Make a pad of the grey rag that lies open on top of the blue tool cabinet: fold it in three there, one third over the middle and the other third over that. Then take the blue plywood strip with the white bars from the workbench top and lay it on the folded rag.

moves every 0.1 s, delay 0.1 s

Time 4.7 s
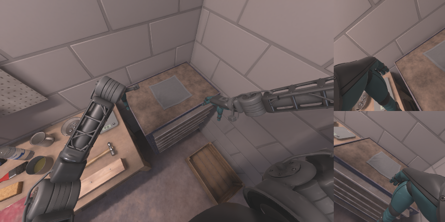C561 R566636324500600500446500584096t515488623i521606624m504606625r487607622e628519272 L448622332500600500554500416096t515512623i521394624m504394625r487393622e424603233 E468561

hold
E509498
E533492
E566484
E600476
E626470
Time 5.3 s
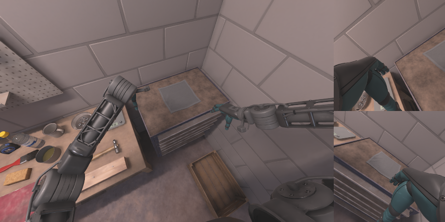C559 R580637313500600500460500592096t515488623i521606624m504606625r487607622e633519252 L465623340500600500540500408096t515512623i521394624m504394625r487393622e425603245 E477558

E639467
E637467
E621471
E591478
E555486
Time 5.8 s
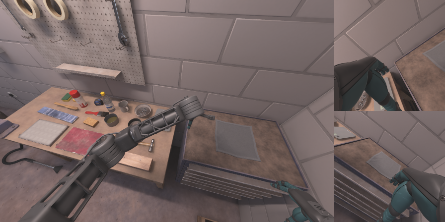C549 R615640245500600500528500596096t515488623i521606624m504606625r487607622e617523164 L542626338500600500473500404096t515512623i521394624m504394625r487393622e452606291 E516549

hold
hold
hold
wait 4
R501500501
R503499504501501499500
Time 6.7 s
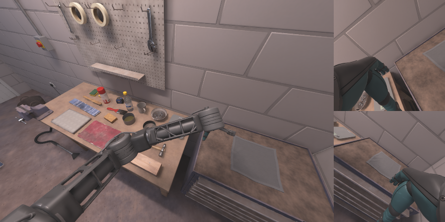C547 R616641229500600500540500591096t515488623i521606624m504606625r487607622e607523149 L557627332500600500460500408096t515512623i521394624m504394625r487393622e461607297 E524547

R505499507503501498500
R508498510504502498500e507513491
R511497513504503497500e509517491
R513496517505503497500e511521491
R514496520506504496500e513526490
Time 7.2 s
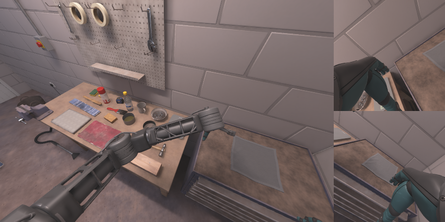C547 R620640235504600505543494590096t515488623i521606624m504606625r487607622e611530145 L557627332500600500460500408096t515512623i521394624m504394625r487393622e461607297 E524547

R515495522506505496500e514531490
R515494525506505496500e516535492
R516494527507505496500e516538494
R515494528506506496500e517541497
R514494529505507497500e517544501
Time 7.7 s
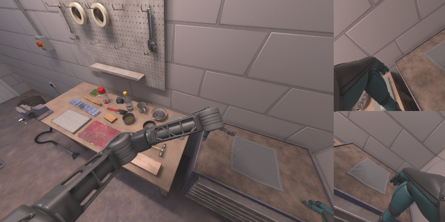C547 R628637248511598516550480584096t515488623i521606624m504606625r487607622e619549142 L557627332500600500460500408096t515512623i521394624m504394625r487393622e461607297 E524547

R511493531505506498500e516546506
R508493532504506499500e514547511
R504493533503505500500
R500492534501504501500
R496491535500503501500e511545528
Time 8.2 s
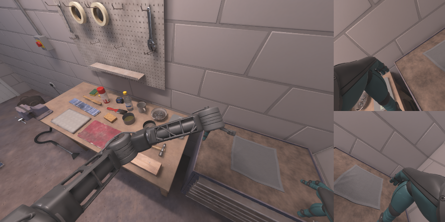C547 R632632265515597521558474577096t515488623i521606624m504606625r487607622e627573149 L557626332500600500460500408096t515512623i521394624m504394625r487393622e461607297 E524547

R491491535499502502500e508540534
R486490535499501503500
R482489534498500503500
R478487532497498503500
R475486531496496503500
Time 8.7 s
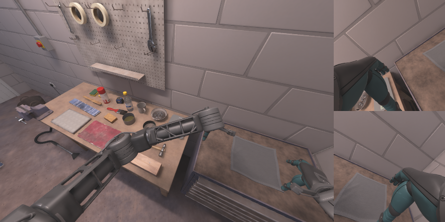C547 R625628283510598518561480577096t515488623i521606624m504606625r487607622e629593169 L557627332500600500460500408096t515512623i521394624m504394625r487393622e461607297 E524547

R474485528495495503500
R473484526495495503500
R472484523495495503500
R472485520496494502500
R474486516496494501500
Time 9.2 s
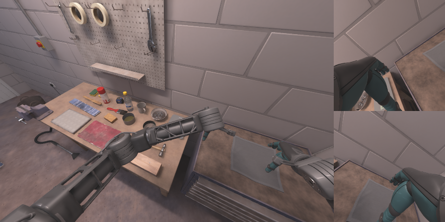C547 R612621295504599510555489583096t515488623i521606624m504606625r487607622e627599186 L557627332500600500460500408096t515512623i521394624m504394625r487393622e461607297 E524547

R477486513496494501500e492505528
R480488510497495501500e492505524
R484491508498496501500
R488493505498497500500
R493495503499498500500
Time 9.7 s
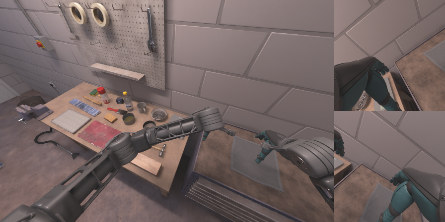C547 R601614302502600504547495588096t515488623i521606624m504606625r487607622e623601200 L557627332500600500460500408096t515512623i521394624m504394625r487393622e461607297 E524547

hold
hold
R500500500
hold
Rt500502501i500498501m500498500r500498500 Lt500498501i500502501m500502500r500502500
R493500503t500512501i500488501m500488500r500488500 L492496501t500489501i500512501m500512500r500512500
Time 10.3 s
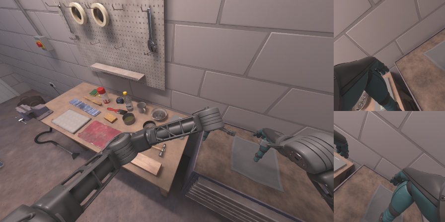C547 R599613302502600504545496589096t515488623i521605624m504606625r487606622e623601202 L557627332500600500460500408096t515512623i521395624m504394625r487394622e461607297 E524547

R485500507t500511501m500488500r500488500 L482491502501501500500m500512500r500512500
R475500512t500513500i500488500m500488500r500489500 L471485505501502500500t500487500i500512500m500512500r500512500
R468500514499500500500t500512500i500489500m500488500r500488500 L463481506501503499500t500488500i500511500m500512500r500512500
R464500516t500512500i500488500m500488500r500488500 L460479506501503499500t500487500i500512500m500512500r500512500
R465500516t500514500i500489500m500488500r500488500 L459479505501502500500t500486500i500511500m500512500r500512500
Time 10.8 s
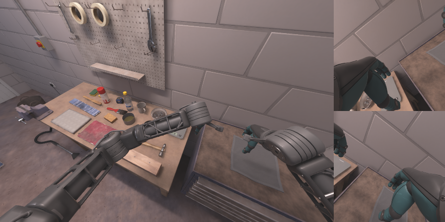C547 R585613308502600503545497589061t515509624i521584626m504585625r488586622e617602213 L542619334501600502457502410061t515492624i521416626m504415625r488415622e447608300 E524547

R471500513t500512500i500489500m500488500r500488500 L466482505501502500500t500488500i500511500m500512500r500512500
R478500510t500509500i500495500m500493500r500495500 L474487504t500491500i500505500m500507500r500505500
R487500506t500502500i500494500m500495500r500495500 L485493502500501500500t500498500i500506500m500505500r500505500
Rt500502500m500497500r500497500 Lt500498500m500503500r500503500
Rt500503499i500496499r500497500 L500499500t500497499r500503500
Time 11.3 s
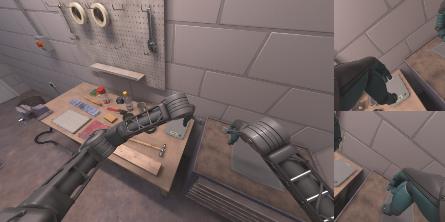C547 R575613313502600503546497589039t515520624i521573626m504574625r488575622e612603221 L530613336502600503455503411039t515480624i521427626m504426625r488425622e438607301 E524547

Rt499500500i500499500 Lt499500500
Rt500501500 Lt500499500
R499500500e495509501
Re485523504
Re477532506
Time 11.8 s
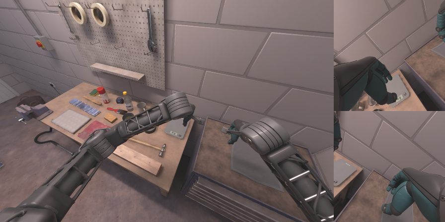C547 R575613313502600503545497589035t515522624i521572626m504572625r488573622e609607222 L530613336501600503455503411035t515478624i521428626m504428625r488427622e438607301 E524547

R500501500e473533507
Re471531507
Re468529508
Re465527508 Le498497501
Re463524508
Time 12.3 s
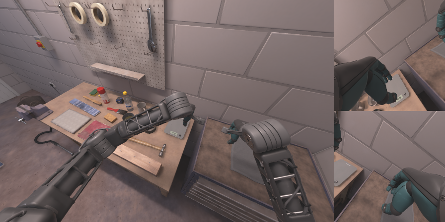C547 R575612313501600503545497589035t515522624i521572626m504572625r488573622e593623226 L530613336501600503455503411035t515478624i521428626m504428625r488427622e438607301 E524547

Re462521508
R500501500e471515506
Re486506503
hold
hold
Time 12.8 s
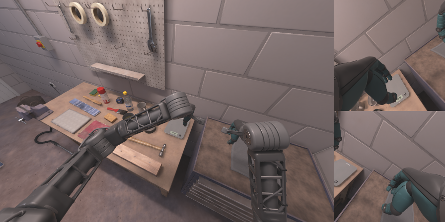C547 R575613313501600503546497589035t515522624i521572626m504572625r488573622e581629228 L530612336501600503455503411035t515478624i521428626m504428625r488427622e437607301 E524547

hold
hold
B500496500
B500487500
B500476500
B500465500
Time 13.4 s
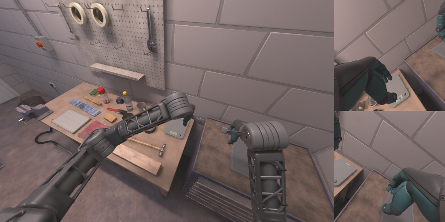C547 R575613313501600503546497589035t515522624i521572626m504572625r488573622e583629227 L530612336501600503455503411035t515478624i521428626m504428625r488427622e439607301 E524547

B500455500
B499446501
B499440501
B500436501
B500433500
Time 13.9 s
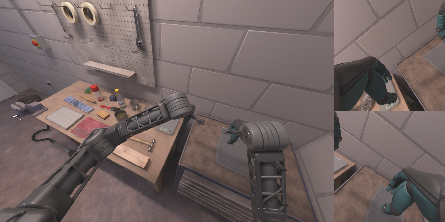C547 R575613313502600503546497589035t515522624i521572626m504572625r488573622e582629228 L530613336501600503455503411035t515478624i521428626m504428625r488427622e437607301 E524547

B499431500
B499432501
B500435501
B500439501
B499445500
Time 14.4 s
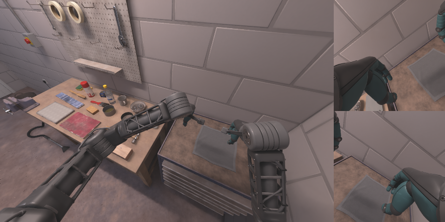C547 R575613313502600503546497589035t515522624i521572626m504572625r488573622e581629228 L530613336501600503455503411035t515478624i521428626m504428625r488427622e437607301 E524547

B499453500
B500462500
B500472500
B500483500
hold
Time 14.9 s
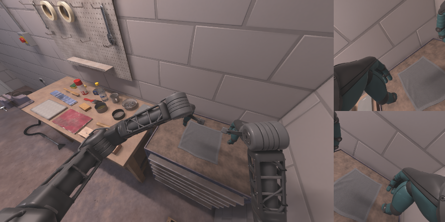C547 R576612313502600503546497589035t515522624i521572626m504572625r488573622e582629228 L530612336501600503455503411035t515478624i521428626m504428625r488427622e438606301 E524547

hold
hold
hold
hold
hold
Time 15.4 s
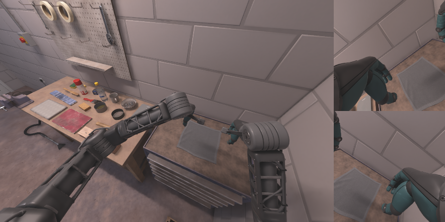C547 R575613313502600503546497589035t515522624i521572626m504572625r488573622e581629228 L530613336501600503455503411035t515478624i521428626m504428625r488427622e437607301 E524547

hold
R500501500 L500501500
R500505500e500505500 L500505500e500505500
R500511500e500511500 L500511500e500511500
R500517500e500517501 L500517500e500517500
R500521500e500521500 L500520500e500521500
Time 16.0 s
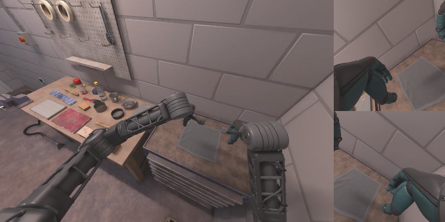C547 R575613313502600503546497589035t515522624i521572626m504572625r488573622e581629228 L530613336501600503455503411035t515478624i521428626m504428625r488427622e437607301 E524547

R500525500e500524499 L500524500e499523499
R500527500e500524497 L500527500e499524499
R500524500e500523498 L500525500e499523499
R500521500e500521500 L500522500e500521500
R500520500e500521500 L500520500e500521500
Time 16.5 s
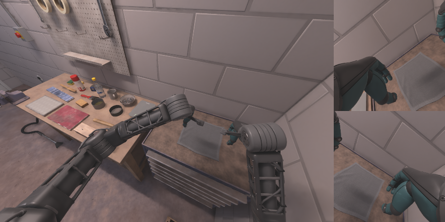C547 R575614313502600503546497589035t515522624i521572626m504572625r488573622e581631227 L530614336501600503455503411035t515478624i521428626m504428625r488427622e437608301 E524547

R500520500e500521500 L500519500e500520500
R500521500e500521500 L500520500e500521500
R500522500e500522500 L500522500e500521500
R500522500e500522500 L500523500e500522500
R500521500e500521501 L500521500e500521500
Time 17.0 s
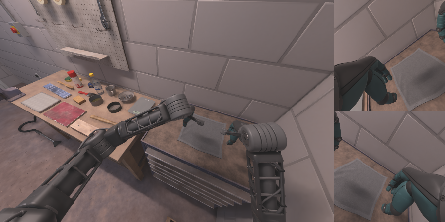C547 R575614313502600503546497589035t515522624i521572626m504572625r488573622e581631227 L530614336501600503455503411035t515478624i521428626m504428625r488427622e437608301 E524547

R500520500e500521501 L500520500e500521500
R500521500e500521500 L500520500e500522500
R500521500e500521500 L500521500e500521500
R500521500e500521500 L500521500e500521500
R500521500e500521500 L500521500e500521500
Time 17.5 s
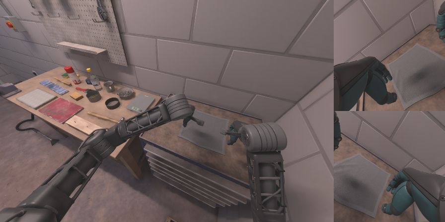C547 R575614313502600503546497589035t515522624i521572626m504572625r488573622e581631227 L530614336501600503455503411035t515478624i521428626m504428625r488427622e437608301 E524547

R500520500e500521500 L500520500e500521500
R500520500e500521500 L500521500e500521500
R500521500e500521500 L500521500e500521500
R500520500e500520501 L500520500e500520500
R500516500e500518503 L500515500e501518501
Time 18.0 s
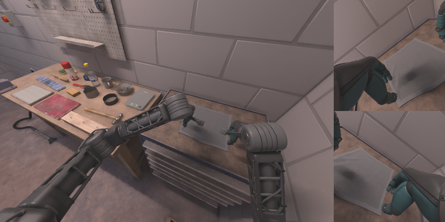C547 R575614313502600503546497589035t515522624i521572626m504572625r488573622e581631227 L530614336501600503455503411035t515478624i521428626m504428625r488427622e437608301 E524547

R500510500e500513503 L500510500e502513501
hold
hold
hold
hold
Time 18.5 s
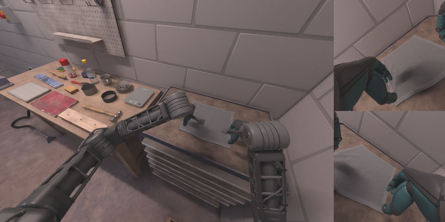C547 R575612313502600503546497589035t515522624i521572626m504572625r488573622e581629228 L530612336501600503455503411035t515478624i521428626m504428625r488427622e437607301 E524547

hold
R498511500e506503493 L498511498
R496521499500499500500e512505487 L497521497500499500500
R495526498e515506484 L497527496
R496526498500499500500e514504484 L497526496500499500500
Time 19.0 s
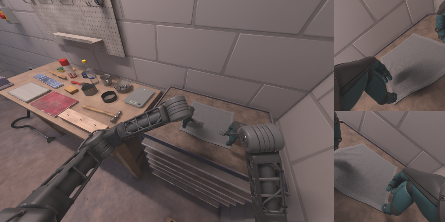C547 R574618312502600503545497589035t515522624i521572626m504572625r488573622e585631224 L529618335501600503455503411035t515478624i521428626m504428625r488427622e435610300 E524547

R498521500500499500500e509504487 L498521498
R499517500 L499516500
R499513500 L500513500
R500511500 L500511500
hold
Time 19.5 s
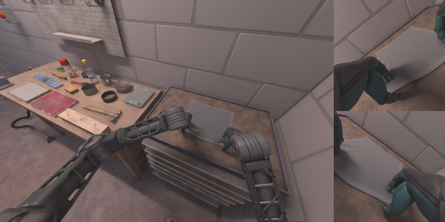C547 R573626312502600504544496590035t515521624i521571625m504572625r488573622e587633219 L529627334502600503456504410034t515478624i521429625m504429625r488427622e433613298 E524547

Ri500501500 L499507499
Li500498500
Ri500502500
Rt501505500i500496500m500496500r500495500 Lt500495500i500504500m500504500r500505500
R499507498 L499505498
R499504498i500495500m500496500r500495500 L498503498i500504500m500504500r500505500
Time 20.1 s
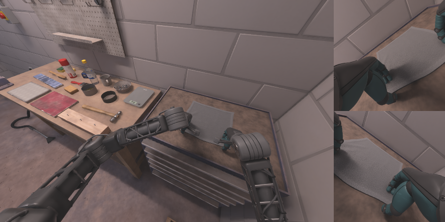C547 R573626313501600503544497590033t514521624i521569625m504568625r488569622e587633219 L529627334502600503456503410032t515478624i521432625m504432625r488431622e433613298 E524547

R499503497t501505500i500495500m500496501r500495500 L498503497t500494500i500505500m500504500r500505500
Rt500505500i500495500m500496501r500495500 Lt500495500i500505500m500504501r500505500
Rt500505500i500495500m500496500r500494500 Lt500495500i500505500m500504501r500505500
R499503497t500505500i500495500m500495500r500494500 L499503497t500495500i500505500m500504500r500505500
Rt500505500i500495500m500495500r500494500 Lt500495500i500505500m500505500r500505500
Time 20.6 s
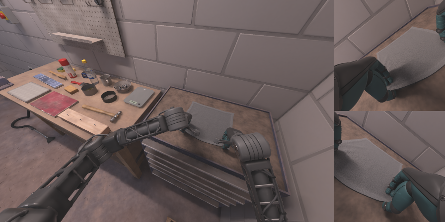C547 R573626312502600504544496590020t515528624i521562626m504563625r488561622e587633219 L529627334502600503456504410018t515471624i521438626m504437625r488439622e432614298 E524547

R499503497t500505500i500494500m500496500r500494500 L498503497t500495500i500505500m500505500r500505500
Rt500505500i500494500m500495500r500494500 Lt500495500i500506500m500505500r500505500
R499504497t500505500i500493500r500494500 Lt500495500i500506500m500505500r500505500
Rt500506500i500493499m500495500r500494500 L498503497t500494500i500507500m500505500r500506500
R499504497t500506500i500492499m500495500r500494500 Lt500493500i500508499m500505500r500506500
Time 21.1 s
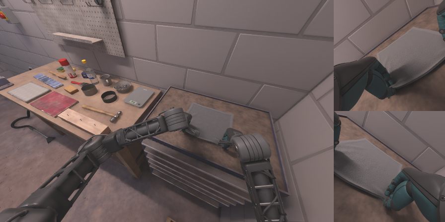C547 R573626312502600504544496590006t515534625i521555626m504556625r487551622e587633219 L528626334502600503456504410006t515465625i521444627m504444626r488447622e432614298 E524547

R499504497t500507499i500492498m500495500 Lt500493500i500509498m500506500r500506500
Rt500508499m500495500 L499504497t500491499i500506498m500506499
R500503498t500505499m500495500 L499503498t500495498m500507499
R500500498t500503499i500498500m500495500 L500501499t501490497i499507498m500502499
R501496501t501509498i499496499m500498499 L501496502t502483494i499511496m500504497
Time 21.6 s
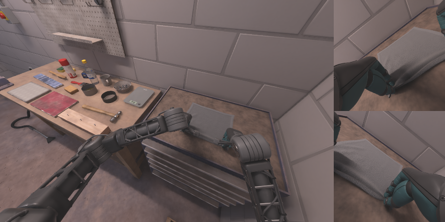C547 R573626312502600503544496590000t515536626i521551626m504550626r488547622e587633219 L528626333502600503456504410000t514464626i521448626m504449626r488453622e432613298 E524547

R503491505t502516495i499492497m500497498 L502491505t503477492i498514495m501505497
R505486510t502522492i499489495m500496496 L504486509t503477492m501506497
R506484512t502519493i499490496 L506484512
R506485512m501497498 L506485512
R505489509 L505488510
